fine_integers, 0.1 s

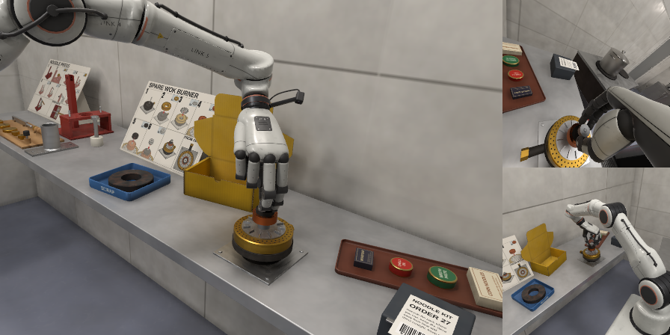R 624 -379 942, 0 0 -100, -72 -69 0, 24, tips 20 44 176, 34 89 179, 8 89 178, -15 61 80, -31 59 72. Camera -5 -717 1285, 80 49 -36, 54 -84 7
62426,-37913,94213,28854,-12361,49,2385,2046,4401,17599,3381,8908,17854,814,8924,17840,-1463,6057,7955,-3115,5930,7204

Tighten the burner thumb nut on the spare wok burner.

62321,-37750,94409,30533,-7299,174,3388,2046,3801,17599,3381,9608,17754,814,9624,17740,-1463,5957,8155,-3015,5730,7504
